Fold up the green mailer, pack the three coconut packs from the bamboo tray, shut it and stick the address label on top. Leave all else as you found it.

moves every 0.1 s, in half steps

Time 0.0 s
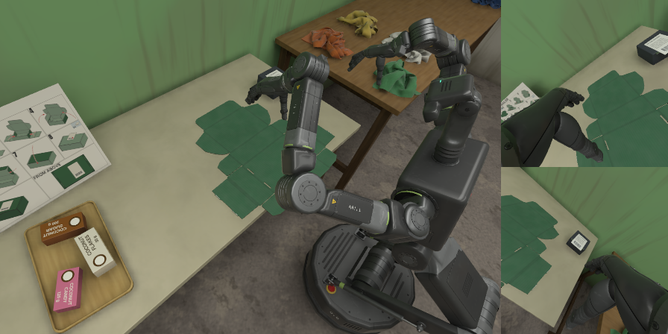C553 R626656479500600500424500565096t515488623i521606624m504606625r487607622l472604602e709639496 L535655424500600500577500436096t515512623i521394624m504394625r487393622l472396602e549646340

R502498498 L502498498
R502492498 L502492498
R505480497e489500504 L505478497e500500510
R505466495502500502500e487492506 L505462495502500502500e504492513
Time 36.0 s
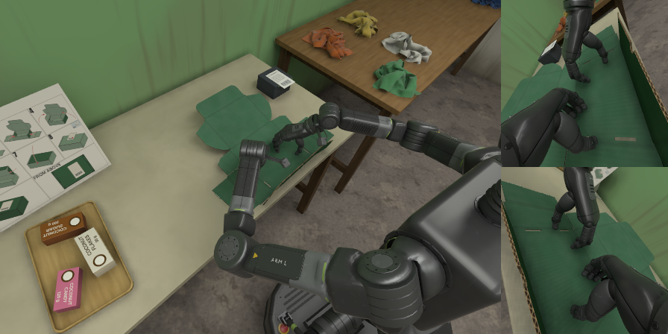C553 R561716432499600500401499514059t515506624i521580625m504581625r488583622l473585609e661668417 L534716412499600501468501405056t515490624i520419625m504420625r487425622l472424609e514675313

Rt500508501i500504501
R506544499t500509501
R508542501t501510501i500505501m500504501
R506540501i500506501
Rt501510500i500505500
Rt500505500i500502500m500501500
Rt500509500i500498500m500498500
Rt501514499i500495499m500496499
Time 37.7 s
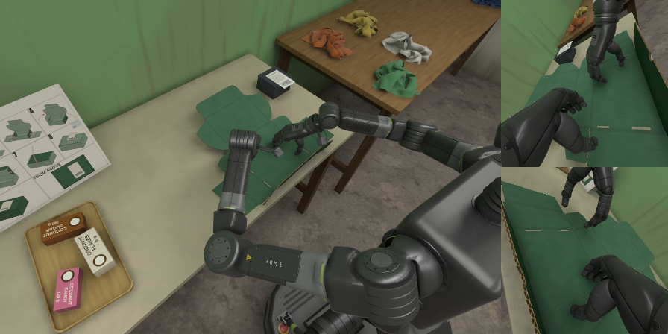C553 R561716433499600500401499514059t515506624i521580625m504581625r488583622l473585609e662668417 L523701410501600504475504403064t515492624i521414625m504414625r487413622l473411609e509669310

L478490499502496500500
Ri500502501m500502501
Rt500507500i500502500m500502500
Rt500508500i500501500m500501500
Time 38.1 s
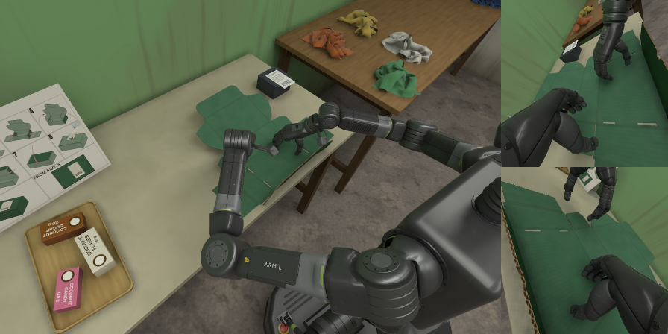C553 R561716433499600500401499514059t515506624i521580625m504581625r488583622l473585609e662668417 L520699409501600505477505403064t515493624i521414625m504414625r487413622l473411609e508669309

Rt500508500
L499504504
Rt500507500 L497506506
L497506506
Rt500506500i500501500
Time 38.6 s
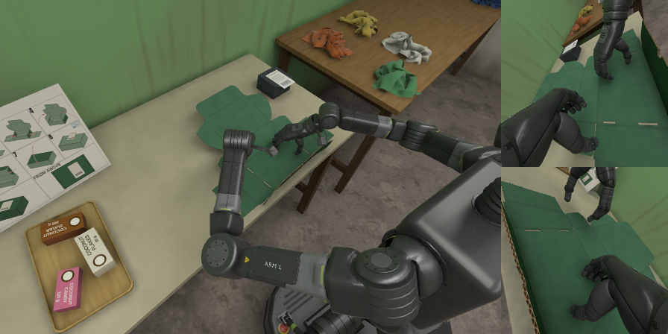C553 R561716433499600500401499514059t515506624i521580625m504581625r488583622l473585609e662668417 L520700410500600505477505403064t515493624i521414625m504414625r487413622l473411609e508669309

Rm500501501 L499504504
Rt500505501i500502501
hold
Rm500502501 Lt515488500i500494501m500512501r500513500l496498499
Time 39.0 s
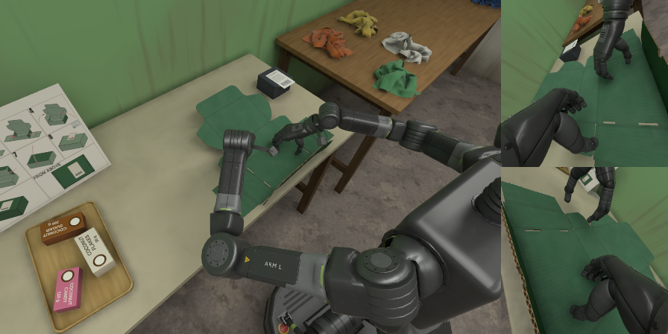C553 R561716433499600500401499514059t515506624i521580625m504581625r488583622l473585609e662668417 L520700410501600505477505403064t515493624i521414625m504414625r487413622l473411609e508669309

Rm500502500 Lt519477500i500486498m499508503r498512501l496513503
Ri500502500 Lt517469496i501482497m500517496r499517497l498517503
Rt500506500 Lt511461486i503482496m501517495r500517496l499517502
Rt500508500i500501500m500500501 Lt507461479i503483494m501516494r501516495l503516500
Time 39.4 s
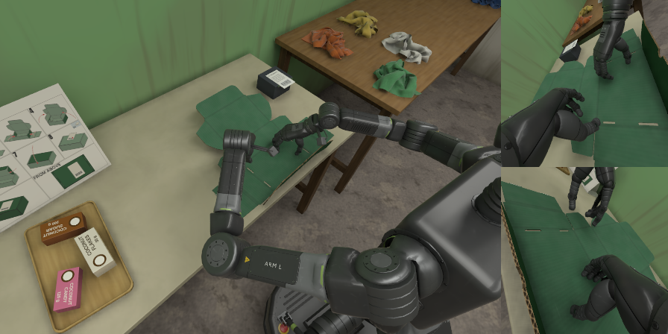C553 R561716433499600500401499514060t515506624i521580625m504582625r488583622l473585609e662668417 L520700410501600505477505403031t536459620i522394623m504433623r486433620l470431613e508669309

Rt500510500i500499500m500499500 Lt502466475i502483493m501515493r502515494l505515499
Lt498473475i501484492m500515492r502515493l506515497
Rt500509500i499500500 Lt498483482i501485491m500514491r502514492l505512497
Rm500500501 Li501490493m500513490r502513491l503509497
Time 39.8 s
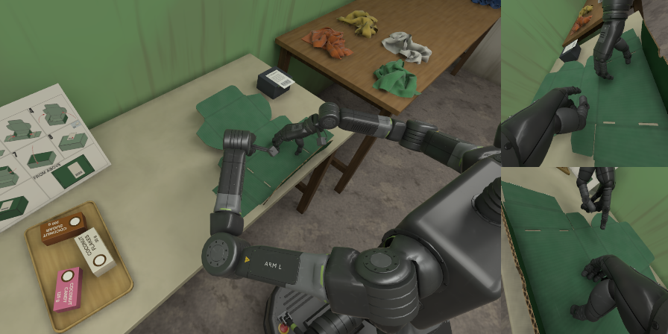C553 R561716433499600500401499514060t515506624i521580625m504582625r488583622l473585609e662668417 L520700410501600505477505403000t537420590i525373613m504452613r489453611l477451610e508669309

Rt500508500 Lt499497496i501493494m501512489r502512490l502506498
Ri500501501 Lt503499497i501494494m500511488r502511489l501502499
Rt500507501 Lt504500498i501494494m500510487r501510488l504499500
Rt500506501i500502501 Lm500508487r501509488
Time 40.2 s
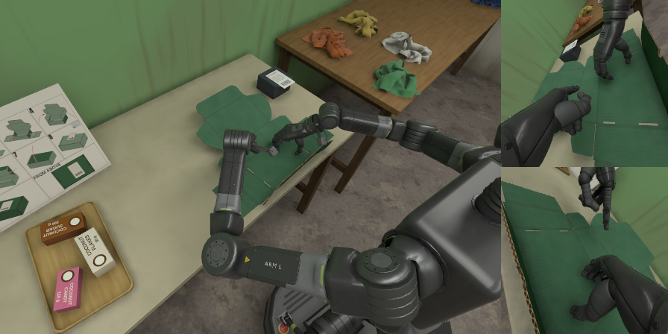C553 R561716433499600500401499514060t515506624i521580625m504581625r488583622l473585609e662668417 L520700410501600505477505403000t540417585i526366608m505467598r491468597l475454609e508669309

Ri500502500m500501500 L480502499t504499498i501494494m500506488r501508487
Rt500505500 L443506491500498498500t502501500i500494494m500503491r501506488l505501499
Rt500507500 L411510485502496498500t500501501i500494494m500500493r500503491l503503498
Rt500509500i500500501m500499500 L400512481502496498500t498501501i500495494m500499494r500500493
